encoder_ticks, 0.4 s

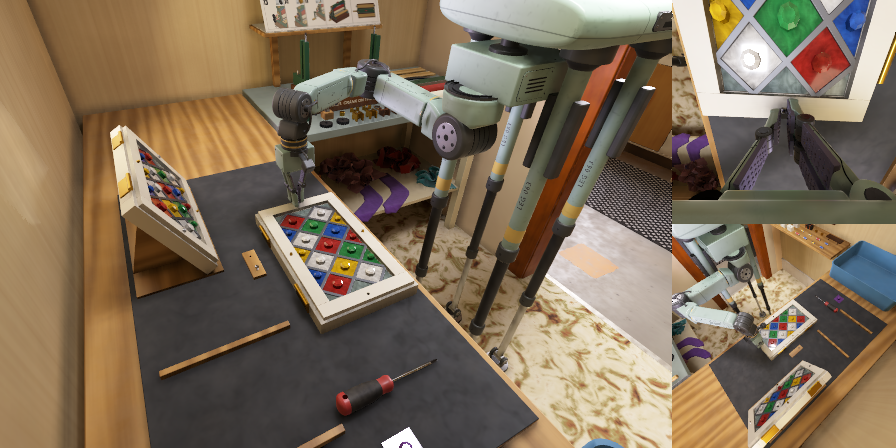R joints 89 94 -83 123 -83 94 -59, 581 -185 68, 0 1 -100, 100 5 0, 7. Torso joints 619. Base. Camera 887 592 622, -38 -69 -61, -89 46 3
3065,3118,1103,3447,1109,3112,1379,7,619,0,0,2048

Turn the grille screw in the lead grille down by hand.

3072,3149,1087,3457,1129,3083,1999,0,618,0,0,2048
